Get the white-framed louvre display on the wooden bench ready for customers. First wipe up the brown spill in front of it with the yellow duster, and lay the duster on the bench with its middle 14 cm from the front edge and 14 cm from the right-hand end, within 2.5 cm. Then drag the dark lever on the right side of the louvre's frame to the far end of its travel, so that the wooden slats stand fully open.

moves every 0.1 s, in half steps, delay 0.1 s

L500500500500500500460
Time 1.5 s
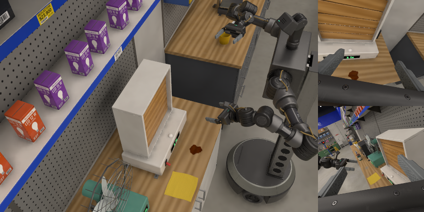C548 R574774613433507426428517567110e609798718 L550816518439550562567491573110e646804450

L496506497499498498460
L491516491499496498460
L480538479498490496460
L467560465496484493460
L459578454495480491471
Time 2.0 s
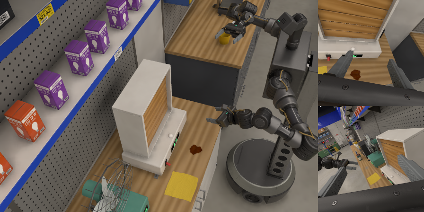C548 R574774613433507426428517567110e609798717 L547821515437551558564491577067e646804450

L453588448492478490500
L450594446492476490500
L450596446492474489500e467508498
L450596446492474489500e461510499
L450594446492474490500e459508500
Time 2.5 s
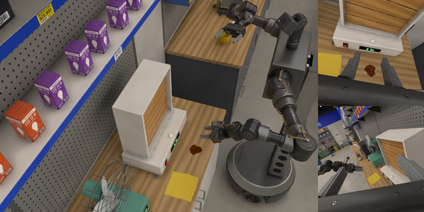C548 R574774613433507426428517567110e609798717 L535844502432560542546490588046e641804450

L451596445494474489500e454506500
L451594445493476488500e446506502
Re501500502 L451592445492476489500e443506504
L451594445492474490500
L451594445492474490500
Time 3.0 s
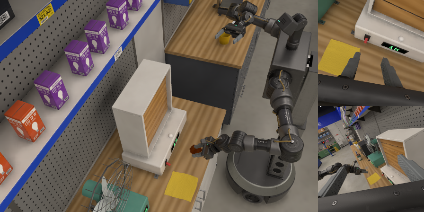C548 R574774613433507426428517567110e609798717 L522868488432569524526492596046e628806450

L451594445492474490500
L450594446492474490500
L451592447492476490500
L453590448494476489500
L458584452494476489500
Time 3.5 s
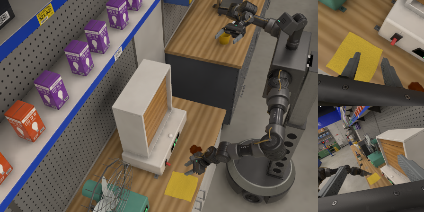C548 R574774613433507426428517567110e609797718 L510892474435576505504497600046e610808454

L466564464494482494500
L478542476495488496500
L488522486
hold
L500500500500498500500
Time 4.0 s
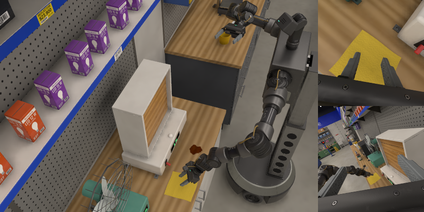C548 R574774613433507426428517567110e609797718 L504905467439579496493500600046e595810459

hold
hold
hold
L500502500
L500512500
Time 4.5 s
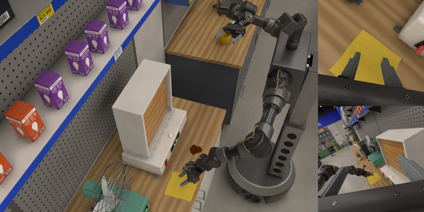C548 R574774613433507426428517567110e609797718 L504905467439579495492500600046e595810460

L499526503
L499544503
L497556504
L498554501
L499544503
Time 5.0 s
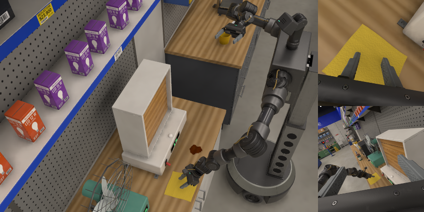C548 R574774613433507426428517567110e609797718 L503914467439579495492500600046e590813462

L501528502
L501516502500500500460
L502508499500500500460
L500506500500500500460
L500506500500500500490
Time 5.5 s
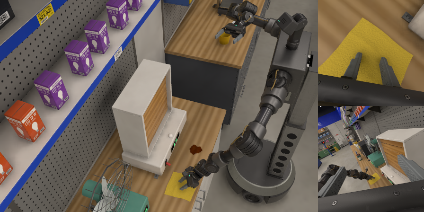C548 R574774613433507426428517567110e609797718 L503920467439579495492500600032e586816465

L500506500500502500490
L500506500499500498490
L500506500499500498490
L500506500499500498492
L502506499502500499491
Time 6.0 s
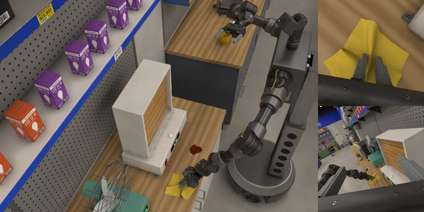C548 R574774613433507426428517567110e609797718 L503920467439579495492500600019e586816465

L502506499502500499492
hold
hold
hold
L500506500499500498495
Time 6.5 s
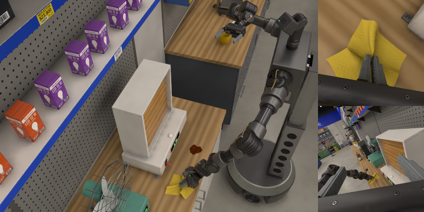C548 R574774613433507426428517567110e609797718 L503920467438579495492499600005e586816465

hold
hold
hold
hold
hold
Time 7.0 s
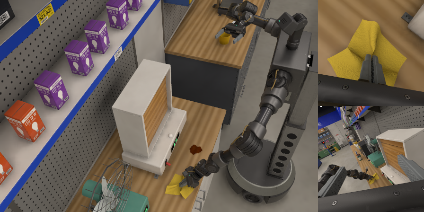C548 R574774613433507426428517567110e609797718 L503920468438579495492500600002e586816465

hold
L505502509
L511500524501502497500
L523498554500504496500
L534496582500504496500
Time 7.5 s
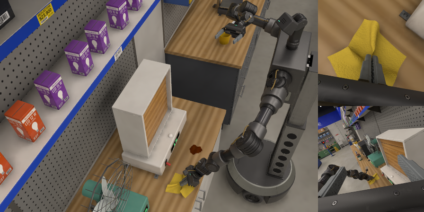C548 R574774613433507426428517567110e609797718 L504920470439579496493500600002e586816465

L543496599500504496500
L543498604501504497500
L544500606501504497500
L545502603500504496500
R500500500 L540502590500504496500e476502515
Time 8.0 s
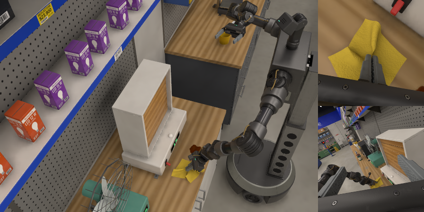C548 R574774613433507426428517567110e609797718 L515919495441581497496500600002e586815465

L537504576
L534502561501504497500
L533504552
L531502549501502497500
L531502549501502497500
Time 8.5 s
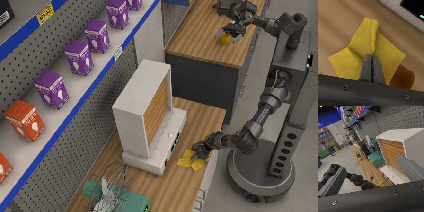C548 R574774613433507426428517567110e609797718 L524920513443582499498500600002e582817468

L531502549
L529502548499504498500
L528502551
L523502551501504497500
L513502552
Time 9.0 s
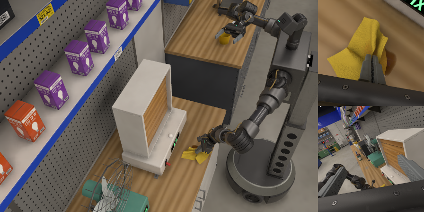C548 R574774613433507426428517567110e609797718 L531920525444583500501500600002e577819472

L499502548499504498500e463508536
L483502535e467504532
L467502516500502500500e479498520
L461502487501500502500
L463502466501498502500
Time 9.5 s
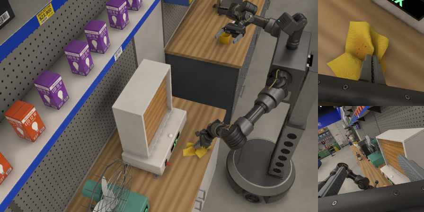C548 R574774613433507426428517567110e609797718 L529920533445583501503500600002e570821479

L475502450501496502500
L487502448
L510502456
L526502472500498500500
L536502499499498498500
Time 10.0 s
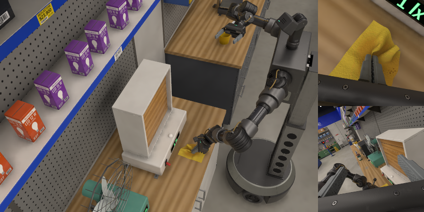C548 R574774613433507426428517567110e609797718 L526920523444583501501500600002e575819473

L535502522499500498500
L525502541499504498500
L515502551
L507502558501504497500e460508540
L501502561499504498500
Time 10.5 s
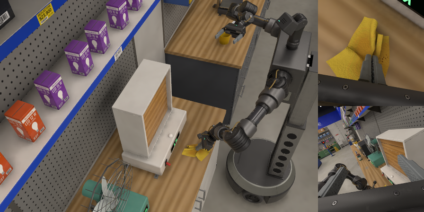C548 R574774613433507426428517567110e609797718 L532920531445583501502500600002e574820475

L500502562500504500500
L500502562500504500500
L506500565502506499500
L511498574501506497500
L517498584499506498500e443514588
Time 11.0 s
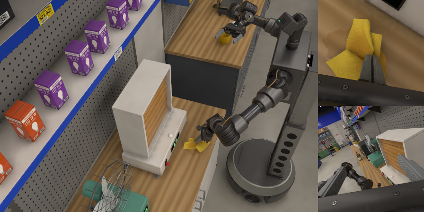C548 R574774613433507426428517567110e609797718 L533920546445583503506500600002e564823486

L519498592500506500500e442516602
L516498578500506500500
L512498555
L506498528
hold
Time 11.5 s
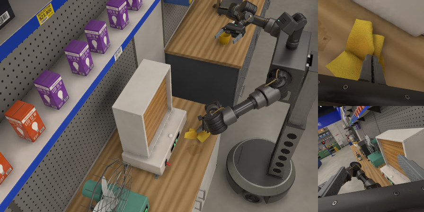C548 R574774614433507426428517567110e609797718 L537919564446584506510500599002e553827506

hold
hold
hold
hold
hold
